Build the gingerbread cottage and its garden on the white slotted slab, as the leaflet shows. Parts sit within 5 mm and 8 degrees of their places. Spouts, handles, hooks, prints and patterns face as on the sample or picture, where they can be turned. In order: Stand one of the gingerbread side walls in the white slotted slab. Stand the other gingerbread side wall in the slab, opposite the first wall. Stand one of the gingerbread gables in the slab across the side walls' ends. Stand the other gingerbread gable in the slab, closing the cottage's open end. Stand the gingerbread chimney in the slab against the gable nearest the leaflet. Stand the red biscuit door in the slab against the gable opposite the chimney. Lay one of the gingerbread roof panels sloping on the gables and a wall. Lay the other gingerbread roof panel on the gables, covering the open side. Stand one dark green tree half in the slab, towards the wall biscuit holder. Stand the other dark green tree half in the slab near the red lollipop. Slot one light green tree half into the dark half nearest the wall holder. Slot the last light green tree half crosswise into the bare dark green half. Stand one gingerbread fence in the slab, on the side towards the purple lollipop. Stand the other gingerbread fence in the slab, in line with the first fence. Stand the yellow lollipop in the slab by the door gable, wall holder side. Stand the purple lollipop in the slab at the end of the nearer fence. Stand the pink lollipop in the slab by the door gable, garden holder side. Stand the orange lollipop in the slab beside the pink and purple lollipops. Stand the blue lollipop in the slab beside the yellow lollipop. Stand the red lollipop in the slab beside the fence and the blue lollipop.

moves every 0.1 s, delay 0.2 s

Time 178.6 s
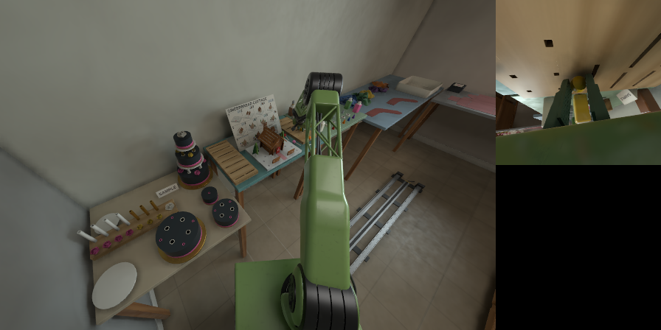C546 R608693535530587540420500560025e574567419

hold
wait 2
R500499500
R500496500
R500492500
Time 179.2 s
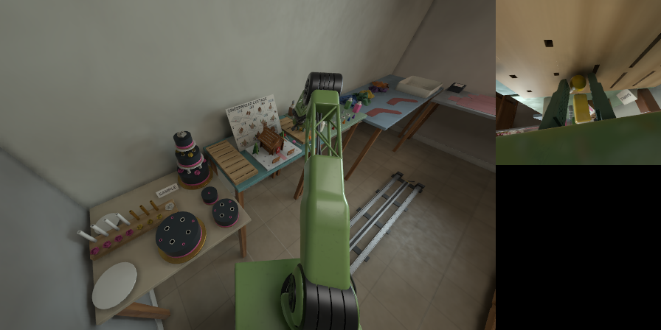C546 R608693535530587540420500560033e574567419

R500489500
R500486500
R501484500500500500481
R502486501500502500500
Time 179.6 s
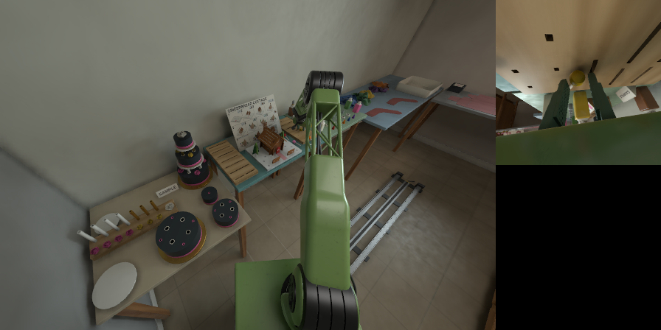C546 R608689534530587540420500560033e574564418

R504491502500506499500
R507499503501510498500
R510503504502514498500
R512503505502517498500
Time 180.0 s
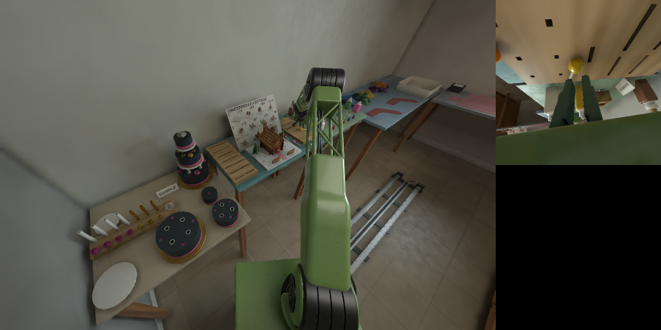C546 R609684535533586539423500564014e573564417

R512502504502518498500
R511503502502518497500
R510504501501517497500
R506505501501515498500
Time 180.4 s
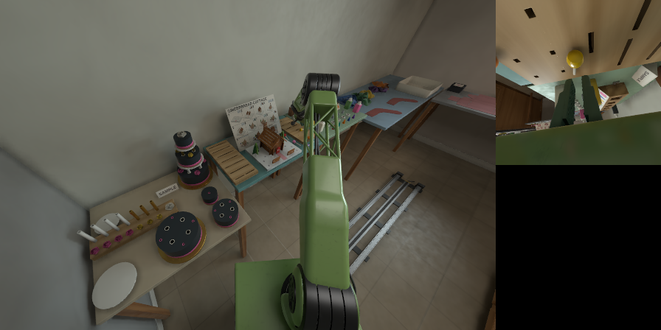C546 R614685537543584533439500579014e572569420

R504506500501511498500
R502506499501506499500
R501507499501503500500
R501505500500501500500
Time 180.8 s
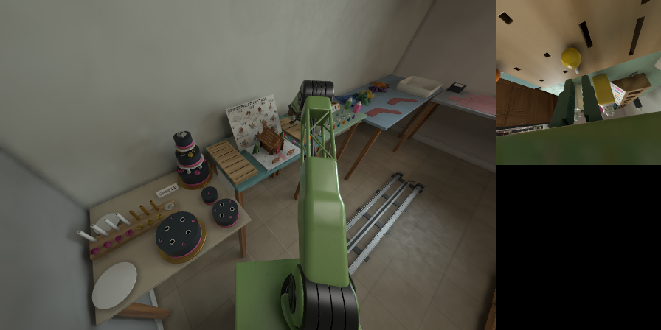C546 R617688537552582523458500591014e570577423

hold
hold
hold
R500503500
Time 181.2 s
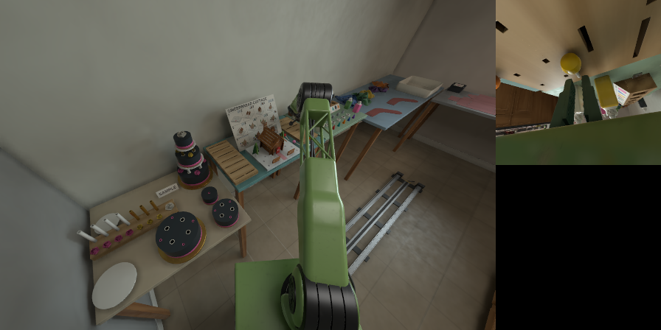C546 R617689537552582523460500592014e570578424

R499506500500499500500
R499508500
R500507500
R501506500
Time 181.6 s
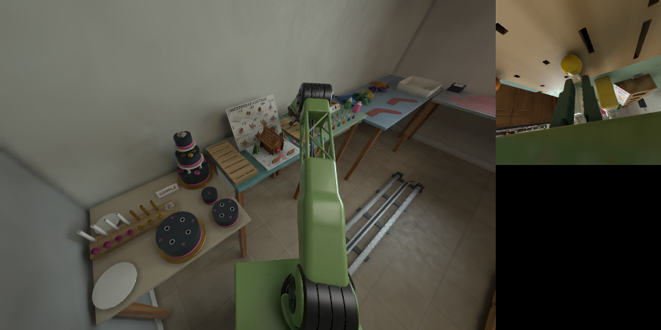C546 R617691537552582523459500591014e570579424

R500504500
hold
hold
R500500501500500500486
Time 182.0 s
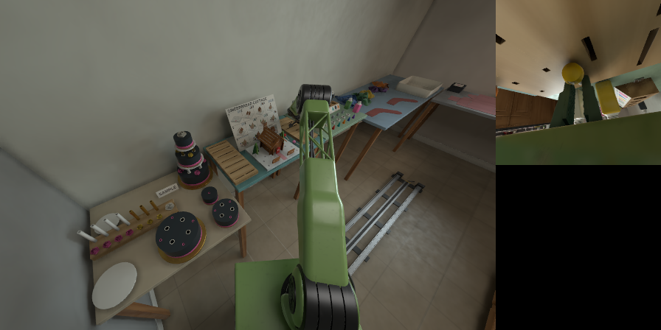C546 R617693537552582523459500591014e570580425

hold
hold
hold
hold
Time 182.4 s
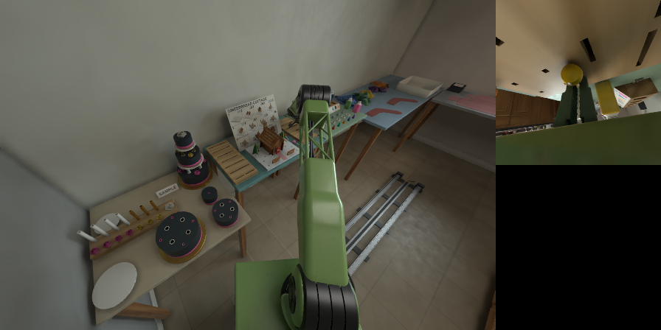C546 R617693537552582523459500591005e570581425

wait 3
R500498500
R500496500
R500493499
R500491499
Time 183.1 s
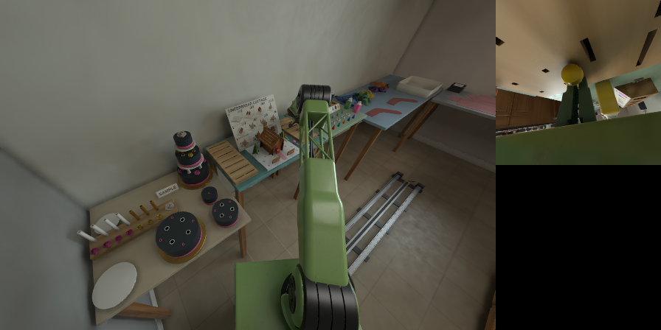C546 R617693537552582523459500591004e570580425

R495490495501501500500
R488489489501502501500
R481486483503506502500
R478484480506510504500
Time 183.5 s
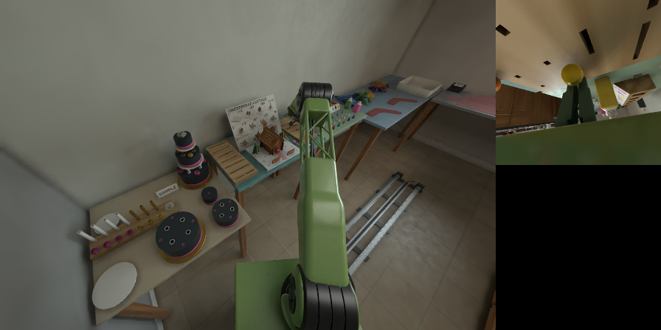C546 R615689535552582524460499592004e569575423

R478485480508513505500
R480486482509514506500
R481488483510515506500
R481488483510515506500
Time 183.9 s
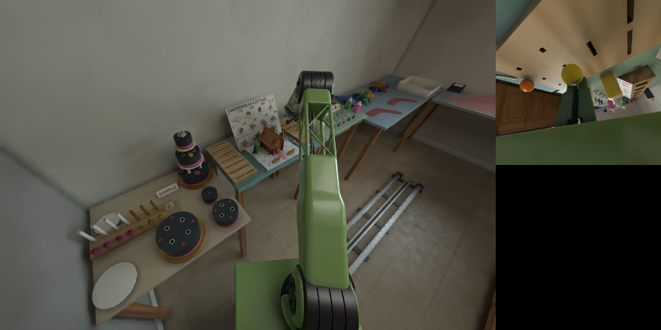C546 R607683528551583524472490595004e565565419

R481488484509515506500
R481488484509515506500
R481488483510515506500
R482488483510514506500
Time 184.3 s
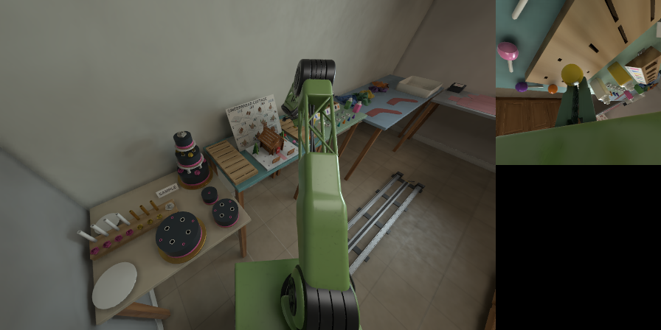C546 R598677520549583525498472596004e559552413

R482488483509514506500
R481488483509515506500
R480487483510515506500
R481488483510515506500
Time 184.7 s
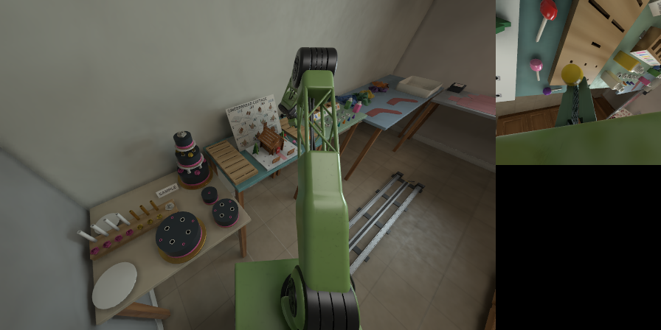C546 R591673514547584527519460590004e556545409

R481488483510514506500
R481488483510514506500
R481487483510515506500
R481488483509515506500
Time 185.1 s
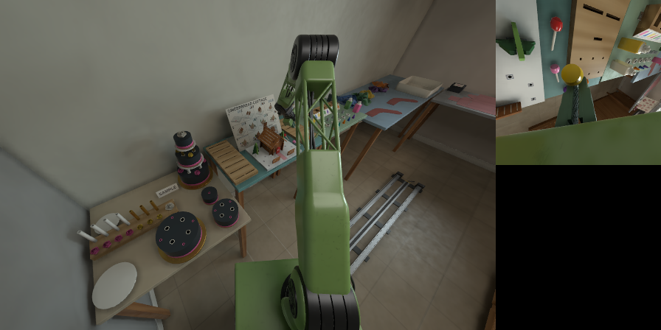C546 R583667506546584530541450576004e551536403

R481488483509515506500
R480488482510515506500
R480488482510514506500
R480488482510514506500
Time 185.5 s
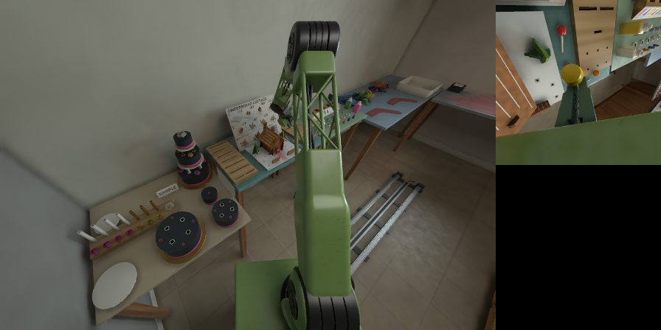C546 R574661498546583532563444554004e545526395

R480488482510515506500
R480488482510515506500
R480489481510515506500
R480489481510515506500
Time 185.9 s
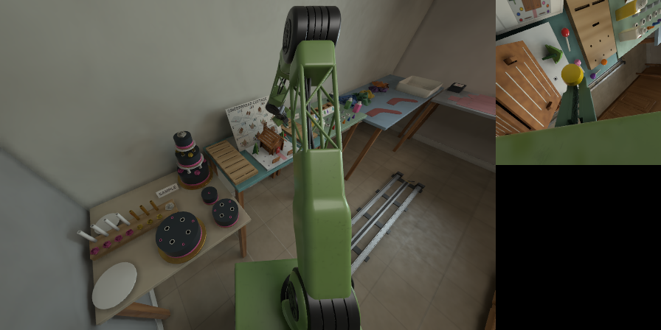C546 R566657491546582535576444533004e541520390

R479491481509515506500
R480492481509515506500
R479493480510514505500
R478495480510514505500
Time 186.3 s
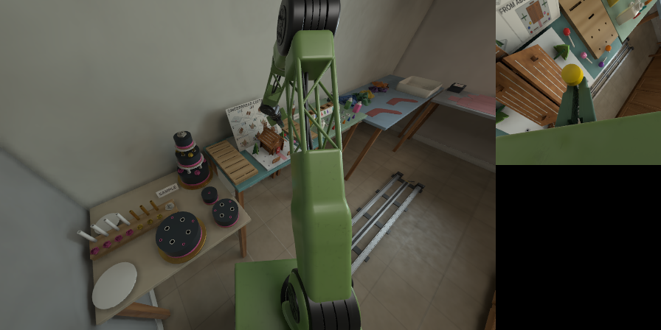C546 R556652482547581537586449503004e534513382

R478497480510515506500
R478501479510515506500
R479506480510515506500
R480511481510515505500
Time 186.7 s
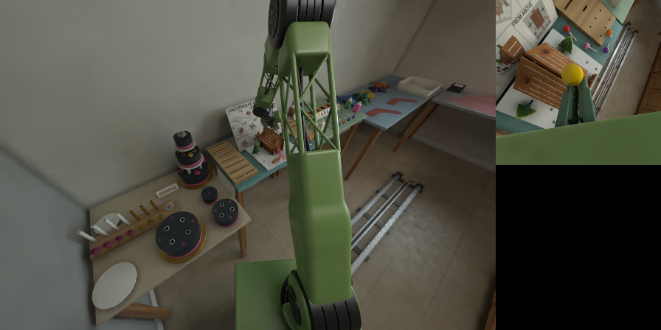C546 R548650474548579539588456480004e529510378

R482516483510515505500
R484521485510514506500
R487525487510514506500
R489527489510515506500
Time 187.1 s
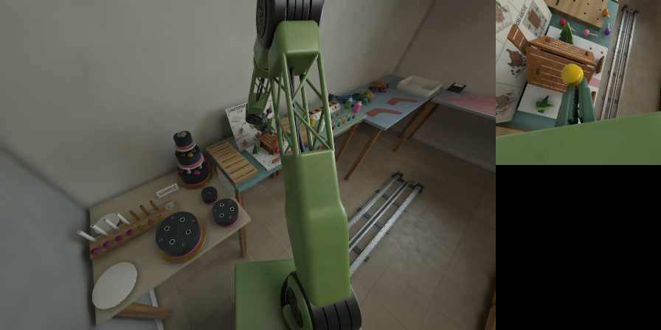C546 R539654466551577540584468455004e522510377

R491529491510515506500
R493531493510515505500
R495532494510514505500
R495534495509513505500
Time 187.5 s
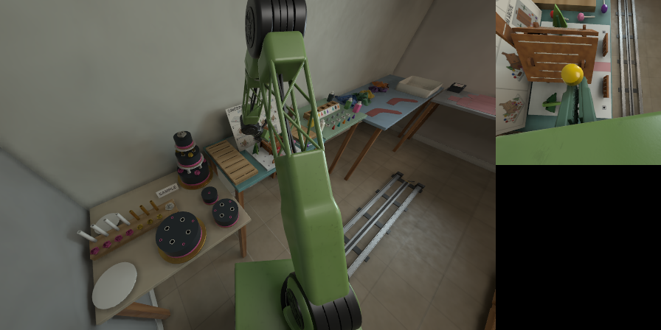C546 R534667461553575540572486432004e514519384

R497536496507510504500
R497536498504506502500
R498528499502503501500
R499518499
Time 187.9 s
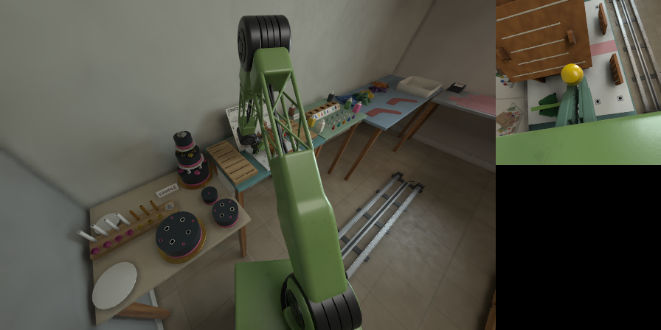C546 R532680459555574540560498420004e510527391

R500508499
R500503500
R500500500
hold
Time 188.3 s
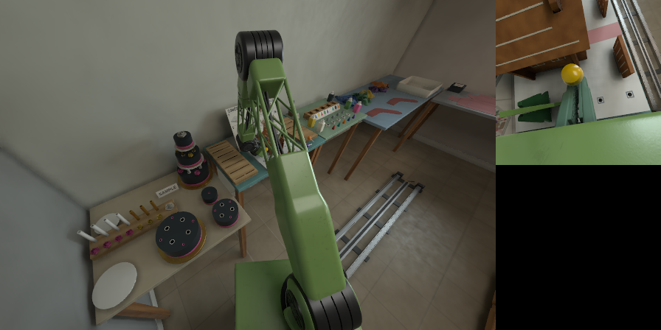C546 R532689458555573539558500419004e508534396

hold
R500501500
R500504501
R500506501
R500508500
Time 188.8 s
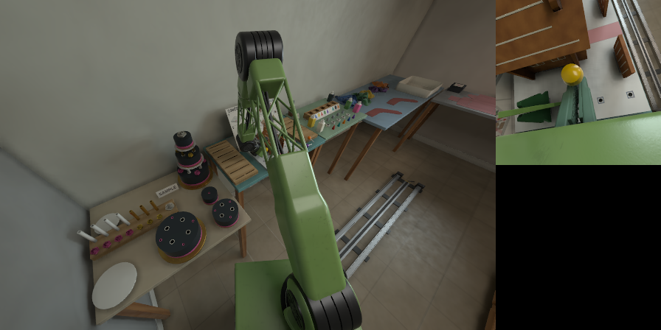C546 R532690459555573539558500419004e508534396

R499508499500499501500
R499507500499499502500
R500504500497500504500
R500503500496500506500
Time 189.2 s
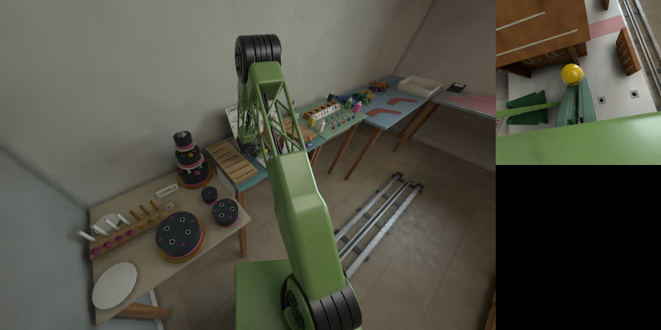C546 R532693458554574539559500419005e508536398

R500501500497500505500
hold
hold
R500501500500500500510
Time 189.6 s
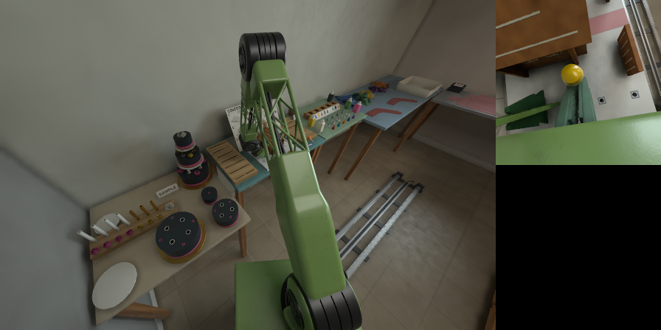C546 R532693458549579536559500419004e511535397

hold
hold
hold
hold
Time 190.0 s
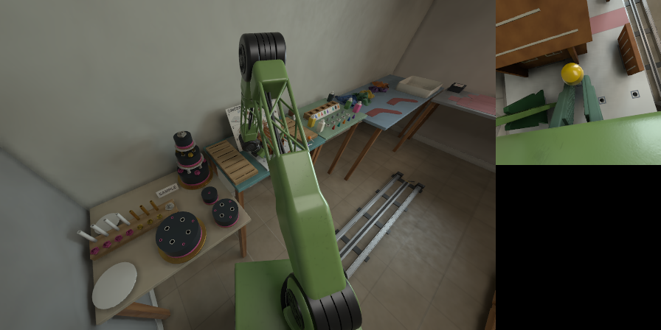C546 R532694458550579536559500419016e511535397

hold
R499498499
R496495497
R492491494
R489488492
R489487492
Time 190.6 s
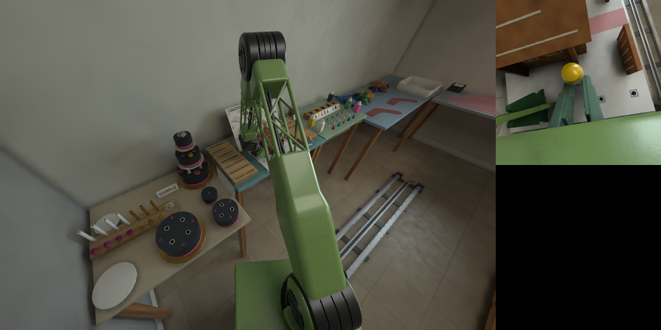C546 R530692458550579536559500419016e510533396

R491487493500500500497
R497486497500500500497
R505481500
R514469504
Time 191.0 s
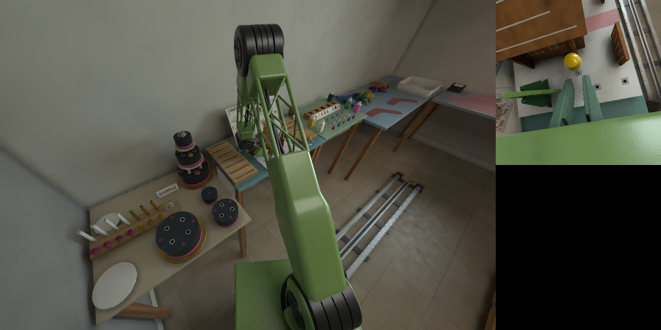C546 R526687454549579536559500419013e508528391

R521459506
R527455508499500501500
R530457510498501502500
R535461513498501503500
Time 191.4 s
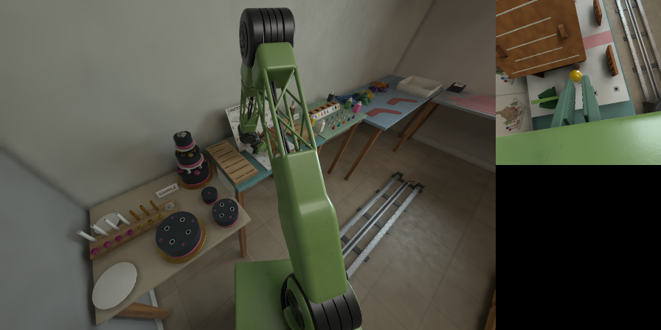C546 R532675456549579536559500419013e513520385

R539467515498501503500
R544476518498501503500
R547486520498501503500
R549496522498500502500
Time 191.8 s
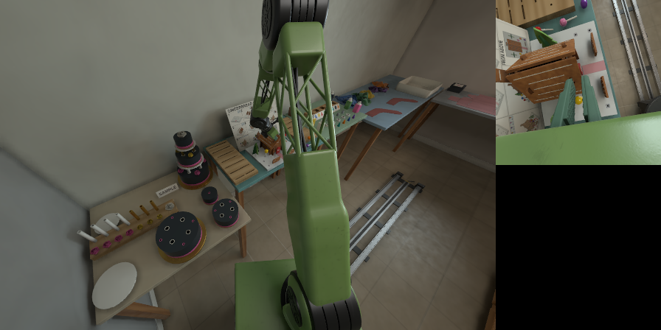C546 R549657462546582533558500418013e531509377

R549504522499500502500
R548512522499501502500
R548518522
R546522522499500501500
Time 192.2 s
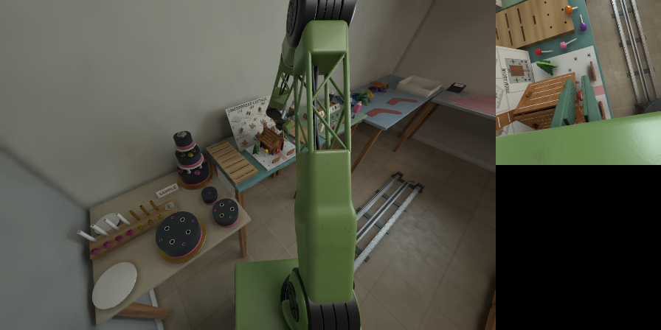C546 R570656471543585530557500418013e546512382

R545524521499500501500
R544526521
R543528521500500501500
R542529520
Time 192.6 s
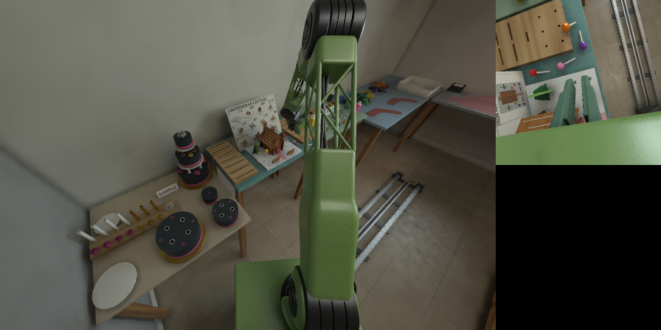C546 R587664480542586528557500418013e556520389

R542530520
R539531520500500500500
R536530519
R528524514
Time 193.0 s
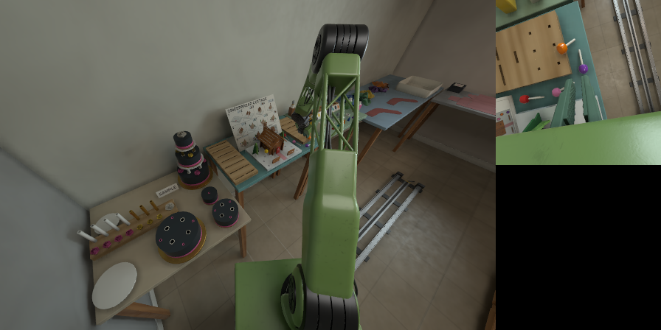C546 R608678490541587528557500418013e571536401

R518517509
R508513504
R502512501
R500507500
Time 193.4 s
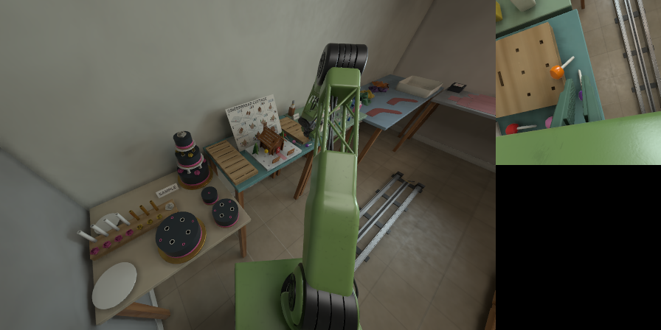C546 R618688495541587528557500418013e577544406

hold
R500499500
hold
hold
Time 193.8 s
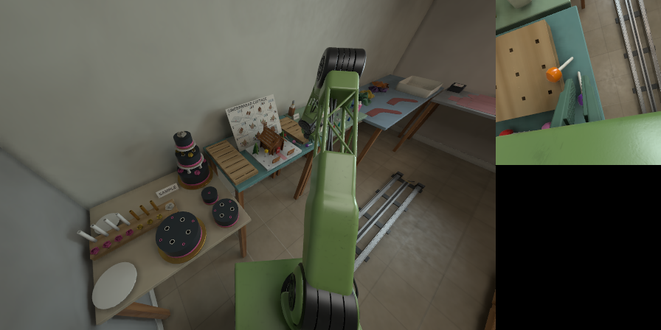C546 R619691495541587528557500418013e578546406

hold
R500506500
R500512500500501500500
R500516501
R500516500
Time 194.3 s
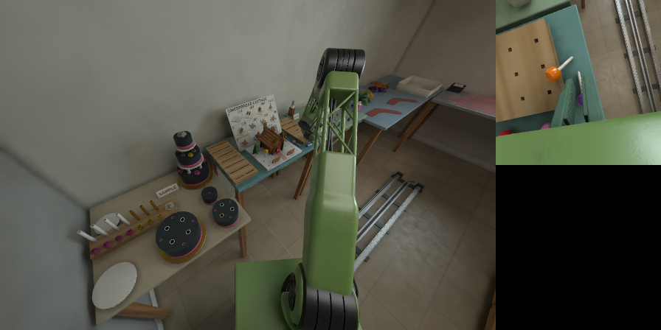C546 R619692495541587528556500417013e578546407

R500514500
R500510500
hold
hold
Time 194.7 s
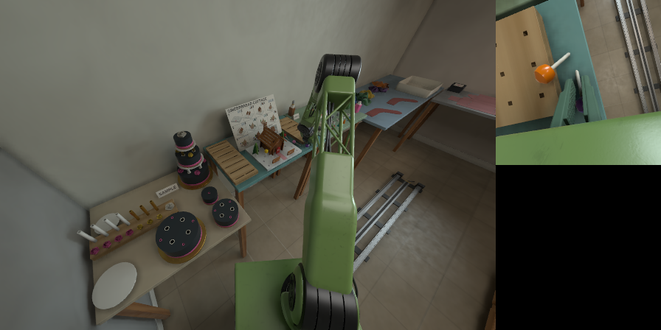C546 R619699495541587528556500417013e578551410

R500500500
R500500500500500500487
hold
R500500500
hold
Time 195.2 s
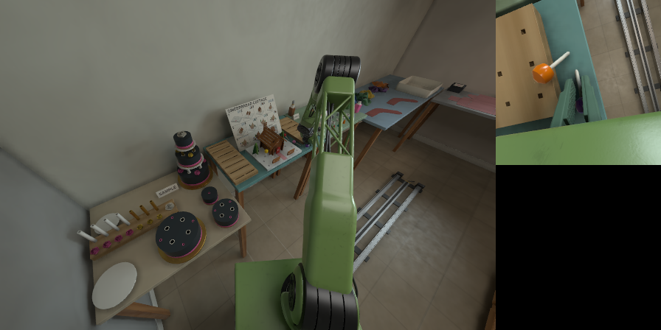C546 R619699495541587528556500417010e578552410

hold
hold
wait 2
R500494500
R500489500
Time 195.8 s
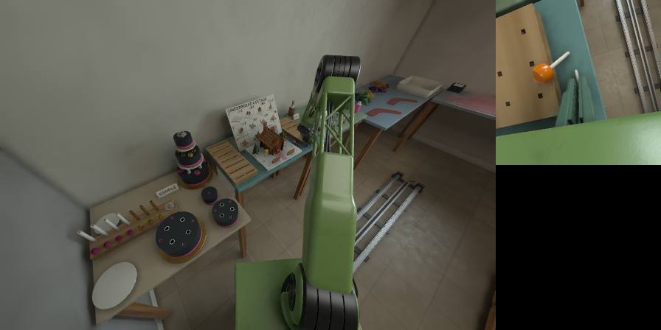C546 R619699495541587528556500417005e578552410

R499487499498498500500
R498489498496496500500
R496491496493494501500
R495492494490492502500
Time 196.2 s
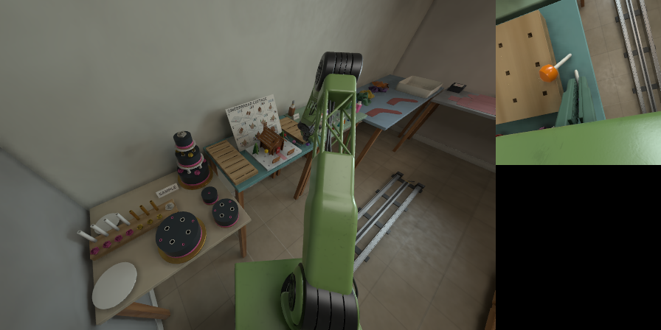C546 R618694495541587527558498419005e578548408

R493494493487490502500
R492494493486489502500
R490495492486488503500
R490496491486488503500
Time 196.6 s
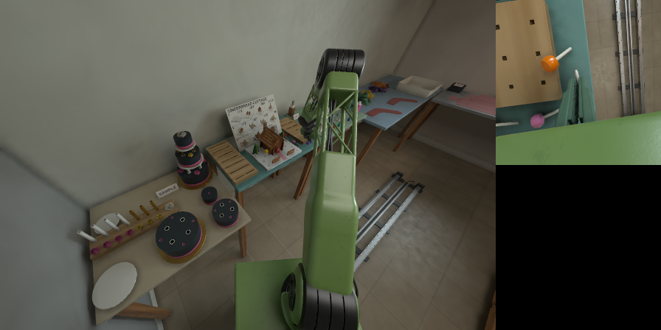C546 R615691492535592516569486429005e577546407

R490496491486489503500
R490496490486489503500
R490496490486488504500
R490497490485489504500
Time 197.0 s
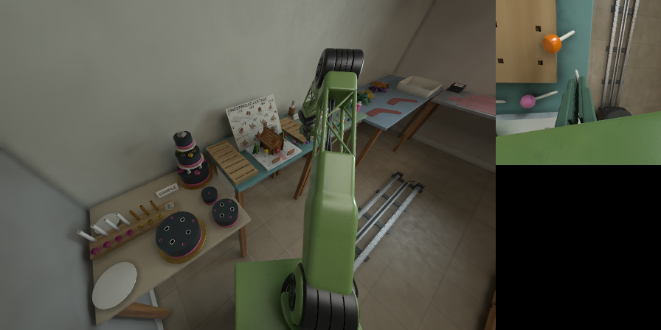C546 R611689488529596502581476446005e576546407

R490498490485489504500
R489498490486489504500
R490496490486489504500
R490496490486489503500
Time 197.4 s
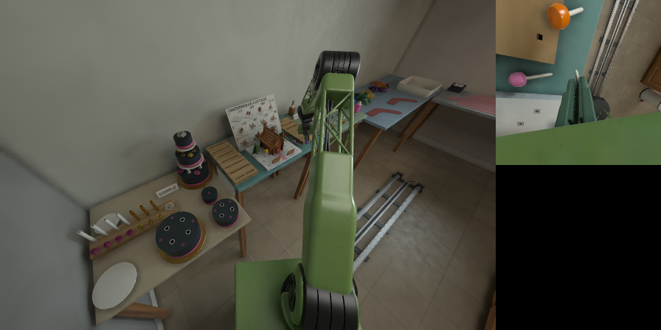C546 R607688484525596488589472464005e576548408

R490495492486489504500
R489494493485490504500
R489495493485490504500
R489497493485490505500
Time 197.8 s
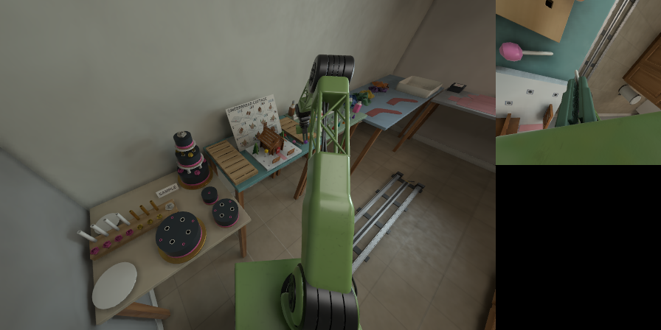C546 R602686480523593470595473488004e573553412

R489496493486490505500
R489497493486490505500
R488497491485490505500
R489497492485490505500
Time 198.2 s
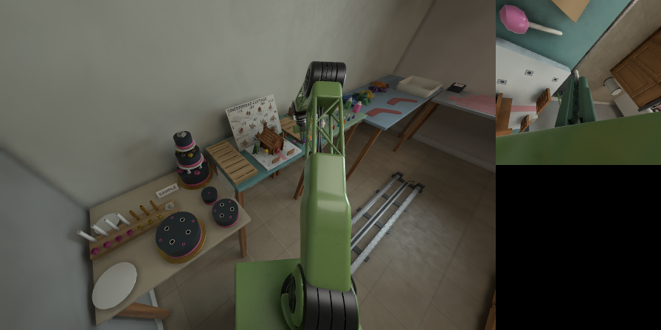C546 R597684477522586454598479508004e570559415

R489498492485490505500
R489498492485491505500
R489500493486491505500
R490500493487492505500
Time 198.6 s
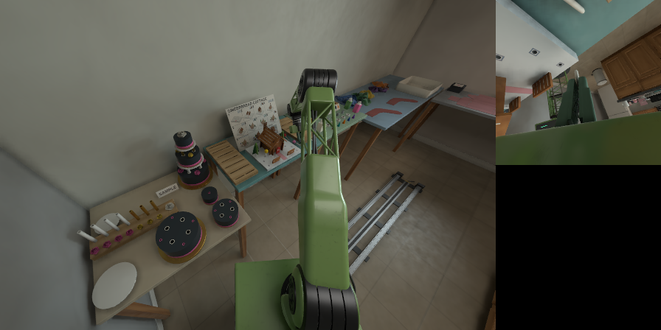C546 R593683474523578441597489524004e567564418

R491504494490494503500
R494508497493496502500
R496511498
R499513499
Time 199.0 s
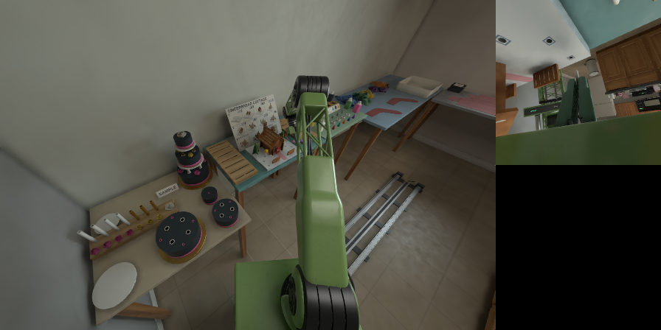C546 R588684471526568431594500535004e563572423

R500508500
hold
hold
hold
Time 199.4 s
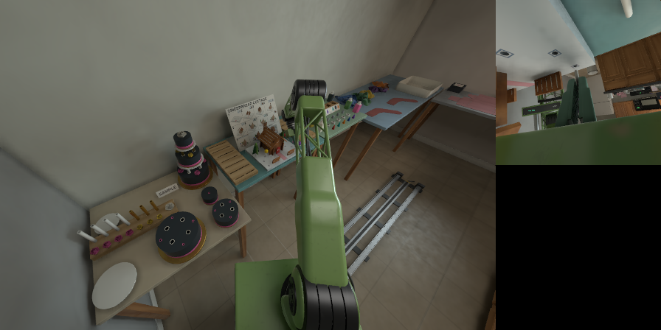C546 R588688471526567431593501536004e563575424

R500501500
R500503500
R500506501
R500509501
R499509500501500501500
R499508500502500501500
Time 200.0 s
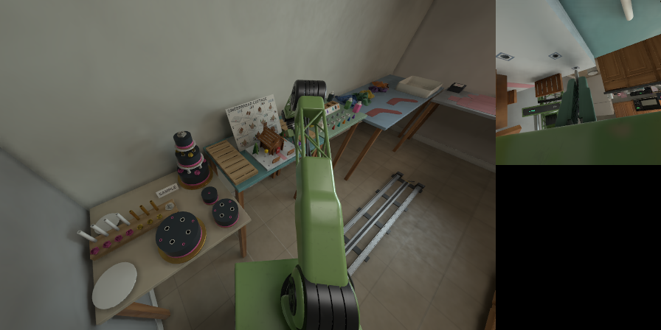C546 R588690471526567431593501536004e563577424

R500505500504500503500
R500503500506500504500
R500500499505500503500
R500500500
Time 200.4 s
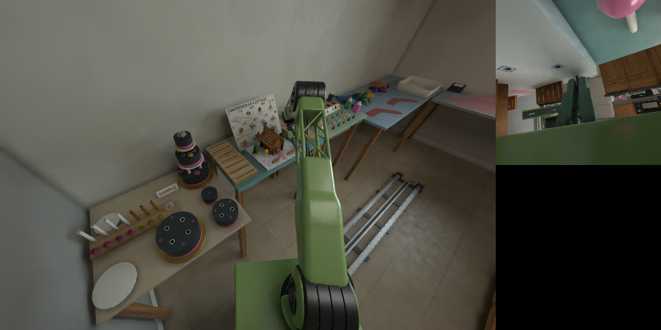C546 R588693471524571433593502536005e564574423

hold
hold
hold
R500500500500500500510
hold
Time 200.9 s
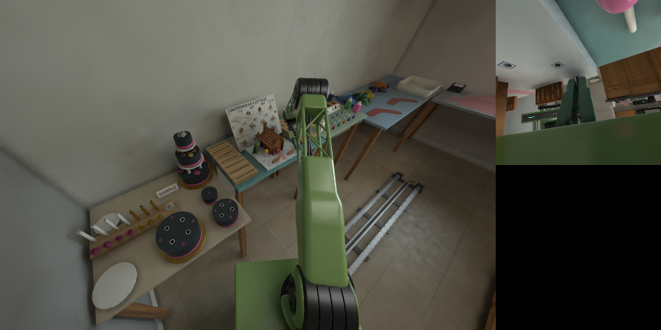C546 R588693471523573436593503536004e564573423

hold
hold
hold
hold
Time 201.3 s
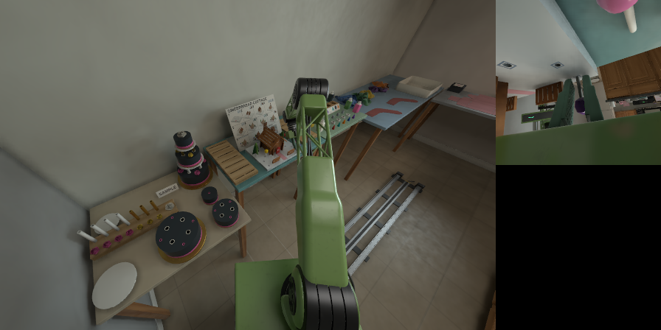C546 R588693471523573436593503536016e564573423

hold
R499497503
R498494507
R495489513
R494485518500500500497
R496487519501497501500
R501491517502493501500
